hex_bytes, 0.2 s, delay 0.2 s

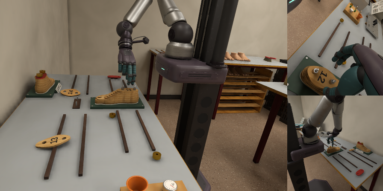R -42 256 862, -1 100 0, 27 0 -96, 61, tips 15 9 124, 24 84 125, 6 85 125, -10 40 66, -21 39 60. Base. Camera 378, 3 35 93, 100 -10 0

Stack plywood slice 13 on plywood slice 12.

7F87FD8038008008005F1800800800800800800800800800800800800800800800800800800
